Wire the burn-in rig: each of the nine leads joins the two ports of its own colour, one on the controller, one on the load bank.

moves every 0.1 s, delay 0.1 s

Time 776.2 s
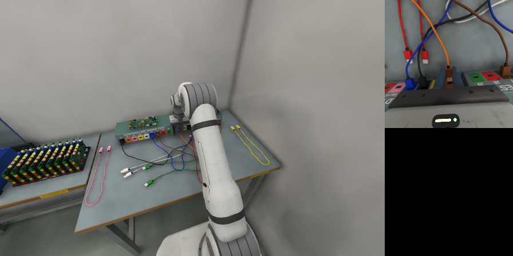C540 R479658421499600500404499474017e503556342

R500500503
R499501506
R499501507500500499500
R498500507
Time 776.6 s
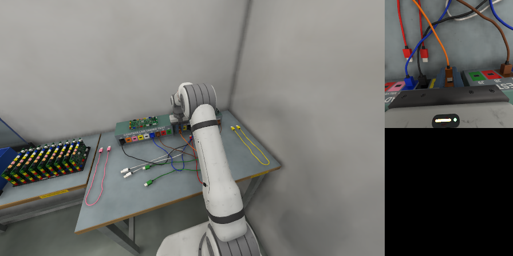C540 R479658423500600500404500474017e502558343

R496499511
R495499516
R496499514
hold
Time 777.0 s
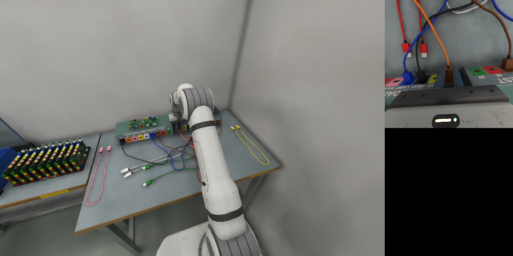C540 R478658427501600499404500474017e501561346

R499500504503500501500
R500500500
R501500499
hold
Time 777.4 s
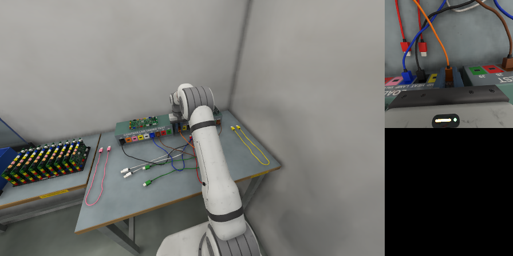C540 R478658426500600501404500474017e502561345

hold
R501499499500500500510
hold
hold
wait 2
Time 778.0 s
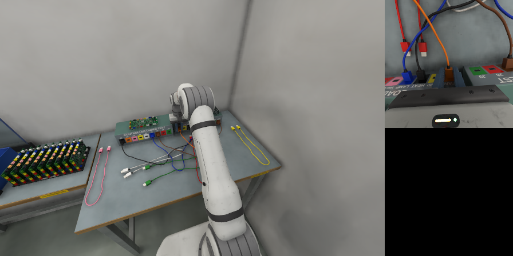C540 R478658426500600501404500473027e502560345

hold
R500497500
R502485500
R508473500500501500500
R530477500500502500500
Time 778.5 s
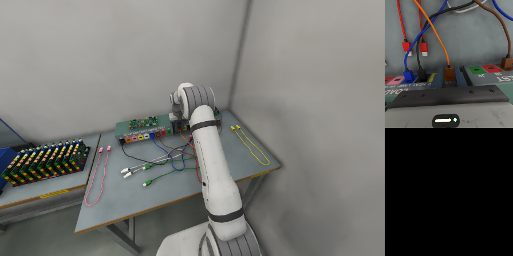C540 R478655426500600501404500473027e502559344

R552489501500504500500
R564498502499505500500
R565499502499504500500
R565500502500504500500
